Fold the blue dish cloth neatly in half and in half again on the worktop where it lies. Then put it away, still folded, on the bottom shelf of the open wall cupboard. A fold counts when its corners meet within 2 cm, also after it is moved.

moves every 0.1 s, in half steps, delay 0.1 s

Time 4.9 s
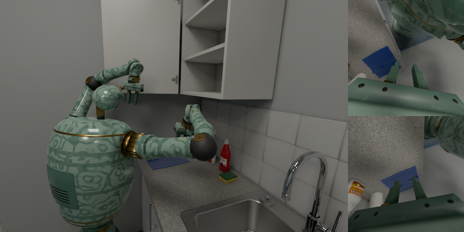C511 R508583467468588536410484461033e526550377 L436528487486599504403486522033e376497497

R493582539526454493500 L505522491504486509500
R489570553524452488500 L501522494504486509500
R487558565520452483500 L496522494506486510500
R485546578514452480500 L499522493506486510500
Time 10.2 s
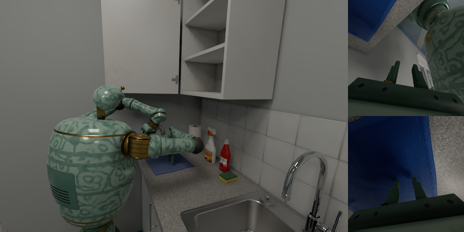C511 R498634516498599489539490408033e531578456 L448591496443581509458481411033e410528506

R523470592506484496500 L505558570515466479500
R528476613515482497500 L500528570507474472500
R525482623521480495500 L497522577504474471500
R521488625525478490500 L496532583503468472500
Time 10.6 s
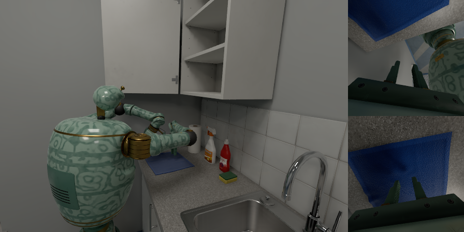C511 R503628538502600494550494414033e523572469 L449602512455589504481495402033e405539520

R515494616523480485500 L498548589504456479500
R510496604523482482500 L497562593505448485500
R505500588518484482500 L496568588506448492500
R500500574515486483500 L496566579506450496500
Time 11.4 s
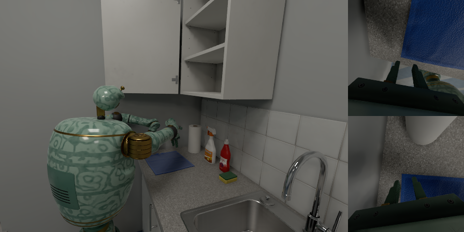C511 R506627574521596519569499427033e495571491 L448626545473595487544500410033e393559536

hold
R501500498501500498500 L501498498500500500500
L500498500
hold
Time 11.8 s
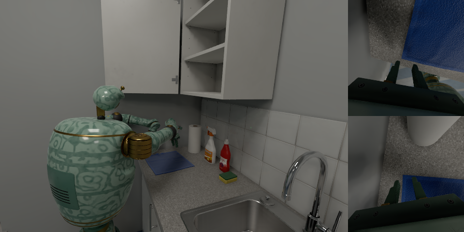C511 R507627575522595520569499428033e494571491 L448626546473596487544500410033e393560536

R499502497 L499502497
R499516493 L497520489
R498532490502500501500 L495540484
R497542492 L496548487
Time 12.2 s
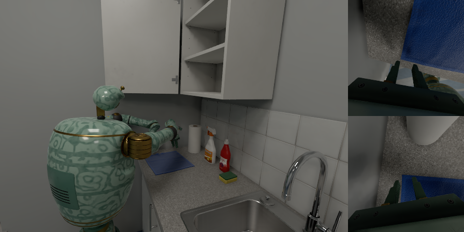C511 R507630574522595520569499428033e495572491 L447629544473595487544500410033e393561536

R499540493 L497544489
R498534495 L496536494
R499524497 L497526496
R498514499 L499514497
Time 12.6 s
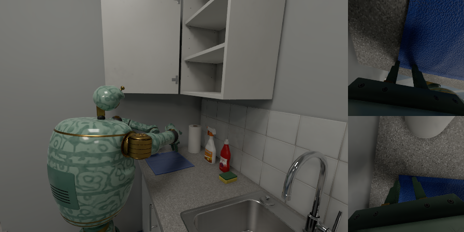C511 R506638573522595521569500428033e497577489 L447638543473595487544500410033e392567537

hold
L498510499500500500500
hold
R500502500
R500504500 L500508500
L500506500
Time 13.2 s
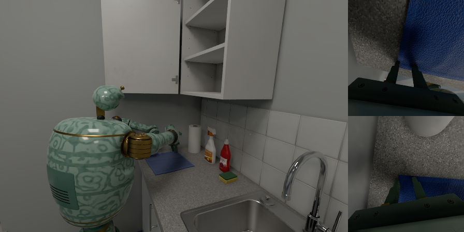C511 R506639573522595521569500428033e496578489 L447638543474596487545500410033e392567537

R502506501
L500504500
hold
hold
R500506500500500500490 L500504500500500500490
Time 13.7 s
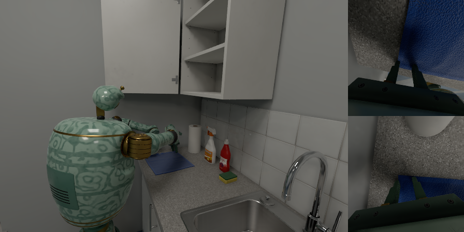C511 R506639573522595521569500428033e496578490 L447638543474596487544500410033e393567537

R500506500500500500490 L500504500500500500490
R502506501500500500490 L500504500500500500490
R502506501500500500490 L500504500500500500490
R500506500500500500491 L500504500500500500493
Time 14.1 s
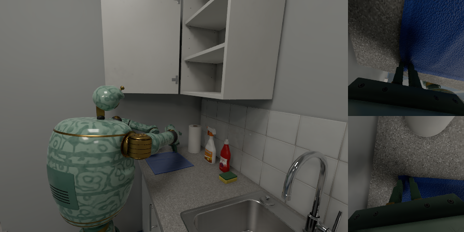C511 R506639573522595521569500428014e496578490 L447638543474596487544500410013e392567537

R500506500500500500493 L500504500500500500493
R500506500500500500495 L500504500500500500494
hold
hold
R501506498499500502500
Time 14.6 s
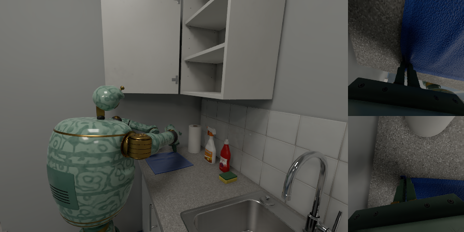C511 R506639573522595521569500428005e496578490 L447638543474596487544500410008e392567537

R501506498499500502490
hold
hold
R500506500
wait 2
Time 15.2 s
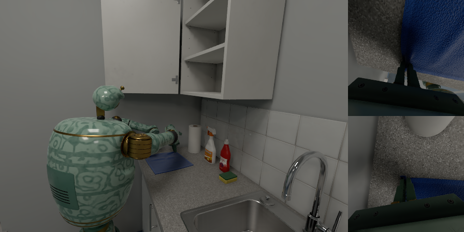C511 R506639573522595521569500428004e496578490 L447638543474596487544500410008e392567537

R506480488 L505480489496500500500
R514456473501500503500 L513456475493498501500
R523442460 L520444461491498500500
R524444449500500504500 L523444451490498497500
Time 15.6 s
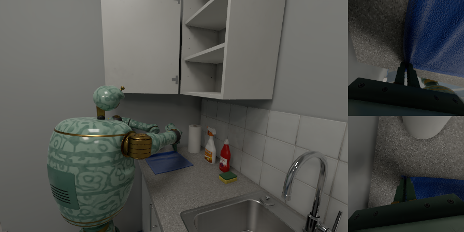C511 R508635571521595522569501428004e502575487 L448633540474595484545498411008e393565537

R526452441499500506500 L525454446489498495500
R530462437497500505500 L530464441490498493500
R533470431496500507500 L533472436492498489500
R534476430494500508500 L535478432494498486500
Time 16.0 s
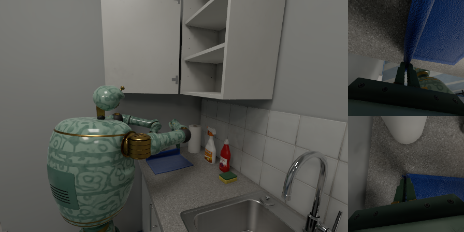C511 R513625558518596521569503428004e517570476 L454623529478595477546489412008e395561535

R532486429492502507500 L533486431497498483500
R533494427489502508500 L533496431502498479500
R535502428487500507500 L535506432506496474500
R535512428487500509500 L535514432507496472500
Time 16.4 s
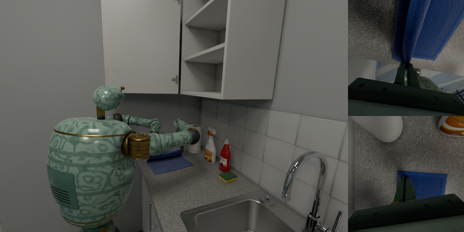C511 R520622543513598516568503427004e527568463 L462620514490597476545482412008e395562535

R532526433487502509500 L532526438510496471500
R526536441487502507500 L528536445510496471500e497546501
R520542456488500505500 L520542456509498478500
R513542471491500504500 L513542471506498483500
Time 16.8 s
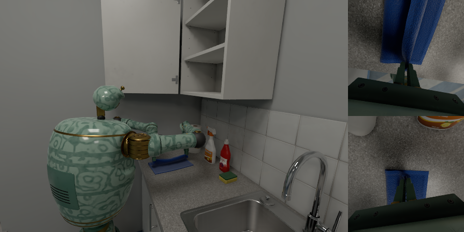C511 R527627529507600507567500426004e533569453 L469626500512598483543480412008e395570535

R507526486 L505526485503500490500
R501508494498500499500
hold
hold
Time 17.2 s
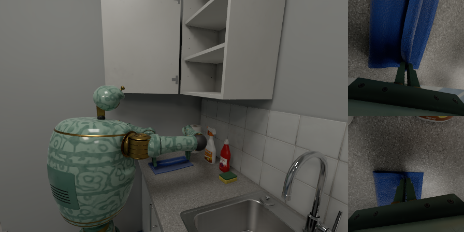C511 R529634525505600503567499426004e534572452 L471632496520597486542479412008e395575535

hold
hold
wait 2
R499502497 L505504491
R497506496 L506508483
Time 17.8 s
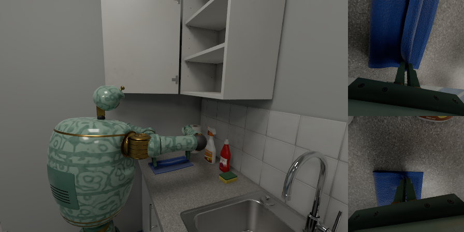C511 R529633525505600503568498426004e534572452 L471632496520597486542479412008e395575535

R497508496 L507508481502498501500
R499506497 L505506485
R499502497
hold
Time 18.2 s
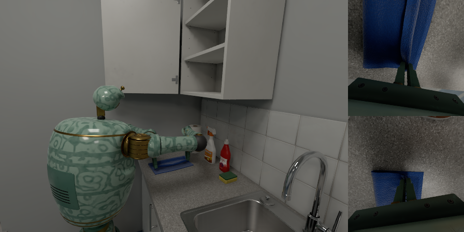C511 R529635524505600503568498426004e534572451 L472633493519597487543480412008e397576533

hold
hold
hold
R500500500500500500522 L501500498501500498518
hold
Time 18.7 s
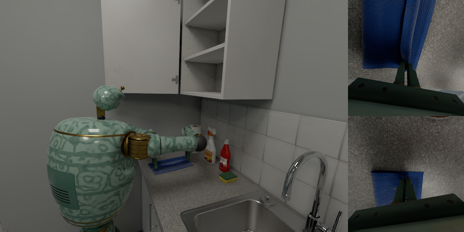C511 R529635524505600503568498426004e534572451 L472634493519597487543480412010e397576533

hold
L498498499
hold
Le502480501
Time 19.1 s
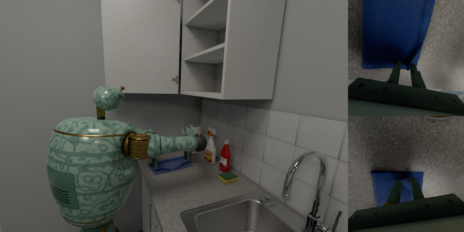C511 R529635524505600502568498426026e534572451 L472634492520597487543480412026e397576533

Le504466500
R503500490 L504500493
R507500481 L509500482
R514502473 L511502474
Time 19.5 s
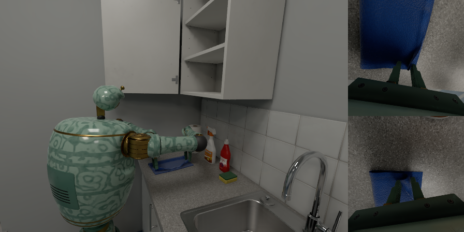C511 R529635523505600502568498426026e534572451 L473634492520597487543480412026e398571533

R515504470 L514504469
R514496469 L514498469
R512484472 L512484472
R507460481 L509460482
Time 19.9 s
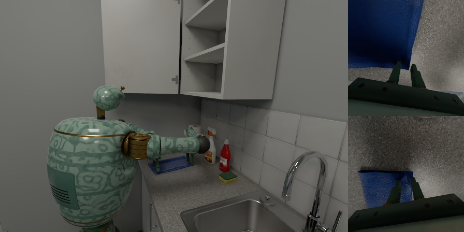C511 R533635516505600503568498426026e536572444 L476634485520597487543480412026e403572529

R502436492 L502436492
R498424490500492500500 L494424486485500499500
R494426481498480499500 L486422470466500501500
R493442474496470500500 L481436459454502501500
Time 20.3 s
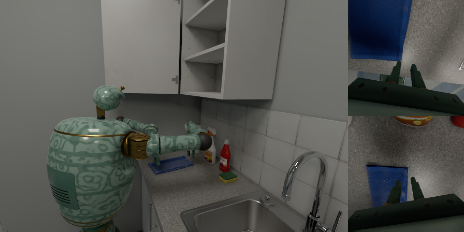C511 R533621514505600503571499429026e538567441 L476620482520596480543473414026e403566529

R494460472496466500500 L479454453448502500500
R494474472497466501500 L478470451445500501500
R492480471497466501500 L478474451445500501500
R492484476496464500500 L475478452446500500500
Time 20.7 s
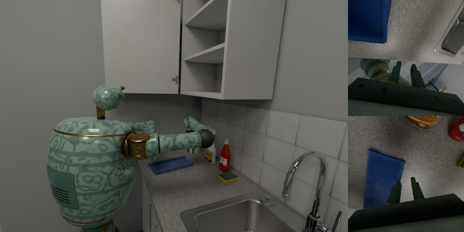C511 R532613508504600502586497450026e539561436 L471610471519581445543442430026e397575533

R491488482496460500500 L470484453446500500500
R492496494497456501500 L462492456448498496500
R491506509496452503500 L456500459452496493500
R490516529496448503500 L448512469463492490500
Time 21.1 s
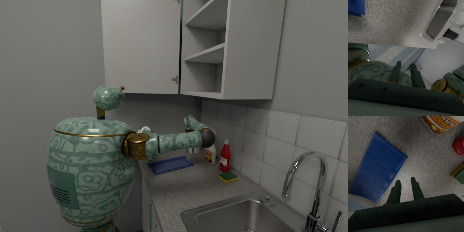C511 R530612505503600500598497480026e539560433 L464607461521553418541419459026e389594533

R490526546499448502500 L442526482472488488500
R489534562499448502500 L439534491480486486500
R489540571499448502500 L441540497487486482500
R491538570501454503500 L445540499490486484500
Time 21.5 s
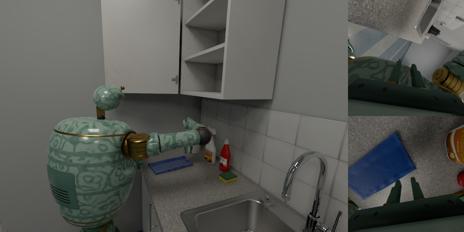C511 R528618516502600499598499520026e537560443 L452613458534533412535409479026e370613530

R491534561501462503500 L451534500493488487500
R495522540502474501500 L467522499496492491500
hold
R500500500 L498502499
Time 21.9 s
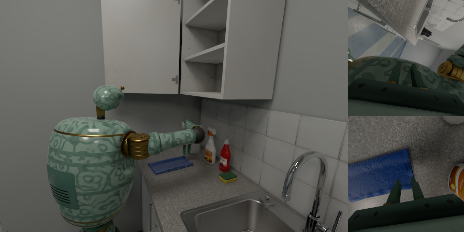C511 R527624527500600499590500544026e532563456 L443620458544525414528405486026e352621526

R501500498 L501500498
R500500500500500500510
R498516504
R495540504
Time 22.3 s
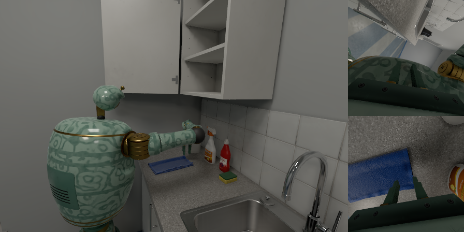C511 R527625527500600500590500544036e532563456 L443620458543526414528405486026e351621525

R495552504502500501500
R496550503
R497542501
R500532500
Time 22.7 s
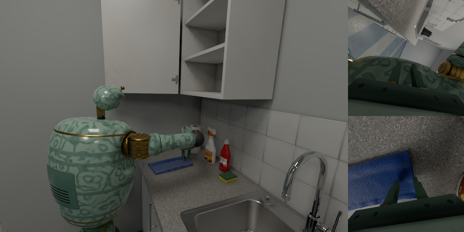C511 R526636528500600500590500544036e531569457 L443620458543526414528405486026e351621526

R500518500
R498506499
hold
hold
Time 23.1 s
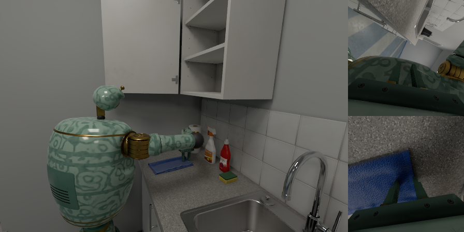C511 R526639528500600500590500544036e531571457 L443620458543526414528405486026e351621526

hold
R501502498
hold
R500504500
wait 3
R501504498
hold
R500506500
hold
hold
R501504498500502500490
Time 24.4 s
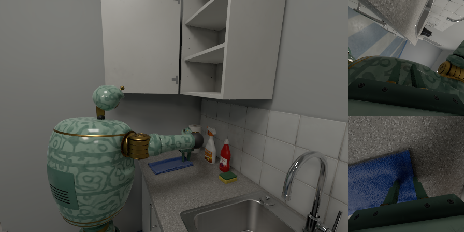C511 R526640528500600500590500544036e531571457 L443620458543526414528405486026e351621526

R501504498500502500490
R500506500500500500490
R500506500500500500490
R498504499498500499490
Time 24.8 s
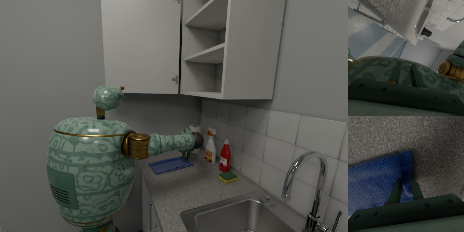C511 R526640529500600501590500543017e531571457 L443620458543526414528405486026e351621526

R499504497498500499491
R501506498500500500492
R501504498500500500495
R501504498500500500495
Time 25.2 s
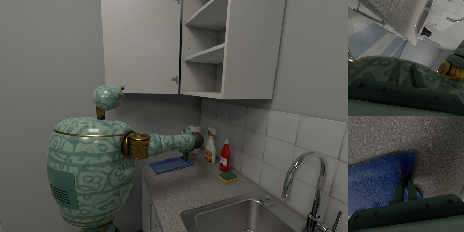C511 R526640528500600500590500543008e531571458 L443620458543526414528405486026e351621526

hold
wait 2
R490480493
R480454486
R468440479500498500500
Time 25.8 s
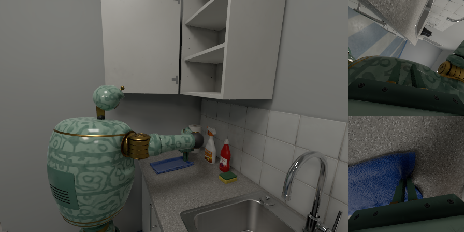C511 R525638528500600500590500543008e531570457 L443620458543526414528405486026e351621526

R455442475498498499500
R447450468
R441460466
R439468465500500500500
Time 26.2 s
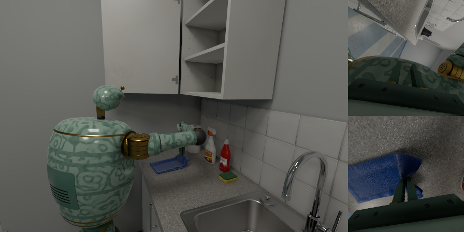C511 R516626523501600500590499544008e533564453 L443620458543526414528405486026e351621526

R436476463
R433484464
R431492463
R432500461
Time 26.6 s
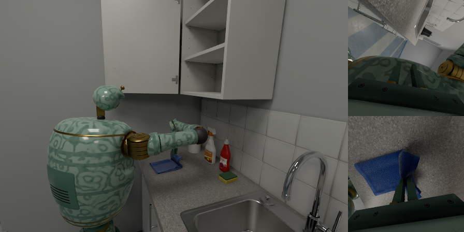C511 R502621515501600501590499544008e534562450 L443620458543526414528405486026e351621526

R432510461500498500500
R437524466
R444534469
R456542476497500501500
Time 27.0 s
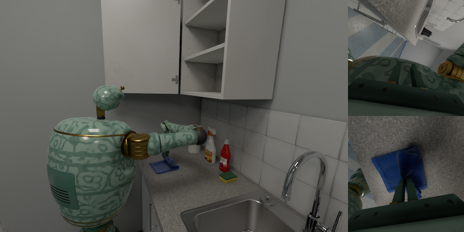C511 R487623507501600501590499544008e534564452 L443620458543526414528405486026e351621526

R471542483
R484526492
hold
hold
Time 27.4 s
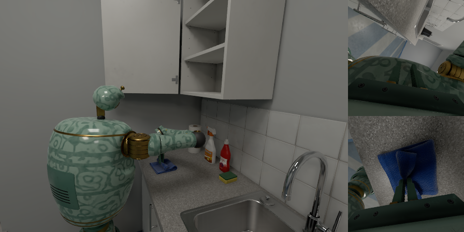C511 R480631503501600499590500544008e532569454 L443620458543526414528405486026e351621526

hold
hold
R493506496
R486512493502500501500
R489508495
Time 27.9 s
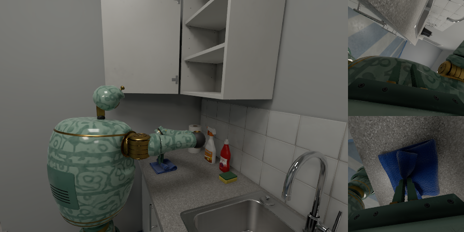C511 R479632503501600500590500544008e532569455 L443620458543526414528405486026e351621526

hold
hold
R498500499
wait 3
R501498498500500500518
hold
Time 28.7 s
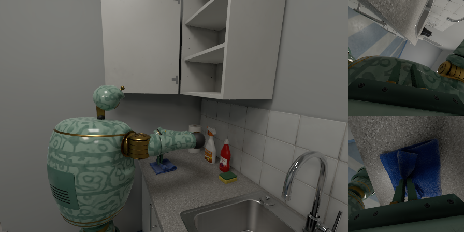C511 R478633502500600500590500544008e532570455 L443620458543526414528405486026e351621526

hold
hold
R496500498
R489500495
R480502490
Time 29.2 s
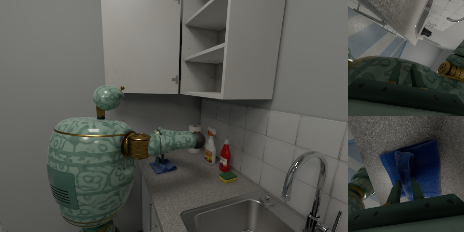C511 R478633502500600500590500544026e532570455 L443620458543526414528405486026e351621526

R473504486
R470504485
R470494485
R475480487
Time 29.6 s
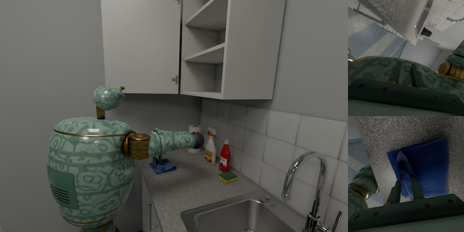C511 R473634499500600500590499544026e531571457 L443620458543526414528405486026e351621526

R495458497
R518444509
R544456524
R561476535
